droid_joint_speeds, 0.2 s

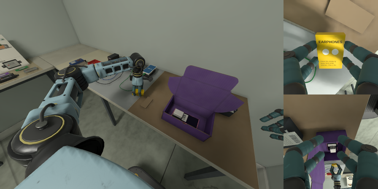R joints 88 60 -72 89 111 -94 -142, 503 -250 187, 0 43 -90, -100 8 4, 26, tips 19 -21 131, 19 21 131, -19 21 131, -19 -21 131. L joints 77 62 -76 95 -96 93 -124, 497 329 59, 0 0 -100, -91 -42 0, 46, tips 19 31 130, 19 -32 131, -19 -32 131, -19 31 131. Torso joints 591. Base. Camera 121 45 511, 58 39 -72, 56 -83 0

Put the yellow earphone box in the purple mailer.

[0.00, 0.00, 0.00, 0.00, 0.00, 0.00, 0.00, 0.77, 0.000, 0.000, 0.000, 0.000, 0.000, 0.000, 0.000, 0.000, 0.000, 0.000, 0.000, 0.000, 0.05, -0.10, 0.01, 0.06, 0.02, 0.08, 0.07, 0.72, 0.000, 0.000, 0.000, 0.000, 0.000, 0.000, 0.000, 0.000, 0.000, 0.000, 0.000, 0.000, 0.000, 0.000, 0.000, 0.00]
